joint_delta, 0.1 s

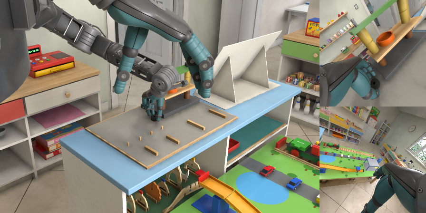R joints 36 124 -13 133 108 -58 34, 388 -361 485, 0 0 -100, 100 0 0, 96, tips 15 -12 123, 21 106 124, 4 106 125, -13 107 122. L joints 31 52 -56 95 38 -110 151, 426 405 33, 0 0 -100, 43 -90 0, 40, tips 15 -20 125, 24 -75 125, 6 -75 125, -10 -40 66. Torso joints 488. Base. Camera 351 -829 682, 7 89 -44, 100 -7 1

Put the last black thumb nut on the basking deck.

L497498498494496507500502t500502500i500500500m500500500r500500501
